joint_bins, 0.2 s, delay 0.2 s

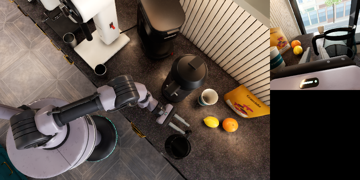R joints 22 81 88 85 -88 -164, 487 -420 79, 18 -97 -17, -98 -19 0, 35. Torso joints 379. Camera 262 -277 1083, 18 18 -97, 71 -70 0

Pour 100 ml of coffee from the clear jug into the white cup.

133 131 120 123 133 122 81 128
